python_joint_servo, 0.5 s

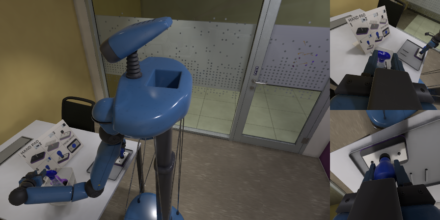R joints 5 -24 110 0 -85 -167, 278 -234 84, 0 0 -100, 31 95 0, 46. L joints 29 17 96 70 -106 -71, 544 245 376, 33 -85 -41, -93 -37 0, 36. Torso joints 801. Base. Camera -252 834 1281, 13 -82 -56, -99 -16 0
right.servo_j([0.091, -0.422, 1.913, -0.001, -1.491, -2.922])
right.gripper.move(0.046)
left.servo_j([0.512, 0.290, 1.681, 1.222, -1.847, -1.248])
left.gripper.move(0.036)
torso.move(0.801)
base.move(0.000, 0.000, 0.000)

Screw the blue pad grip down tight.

right.servo_j([0.091, -0.421, 1.899, -0.001, -1.478, -2.000])
right.gripper.move(0.036)
left.servo_j([0.510, 0.290, 1.681, 1.221, -1.847, -1.247])
